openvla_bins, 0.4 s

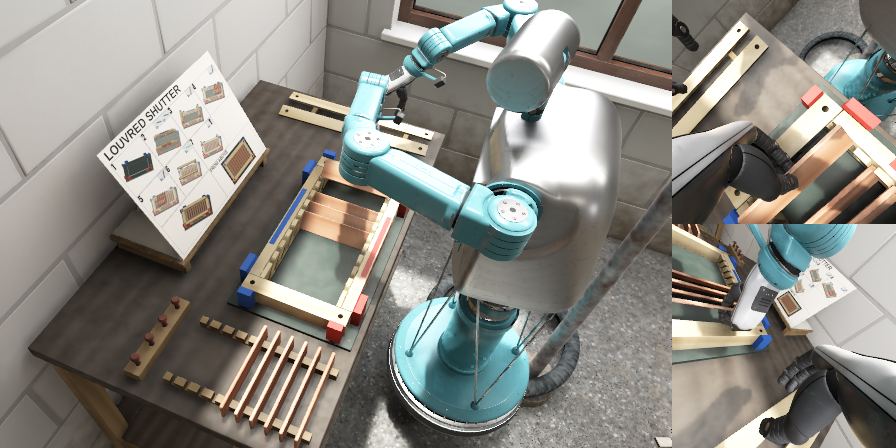R 140 -311 1483, -7 65 76, -99 7 -15, 49, tips 15 14 124, 21 79 126, 4 79 125. L 63 -139 1383, -32 94 9, -21 3 -98, 2, tips 15 -39 124, 21 -56 125, 4 -57 125. Base. Camera 1040, 7 -65 -76

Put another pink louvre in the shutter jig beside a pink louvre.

128 128 128 128 128 128 133 128 128 128 128 128 128 128 128 128 127 131 129 135 130 127 0 128 128 128 128 128 128 128 128 128 128 128 128
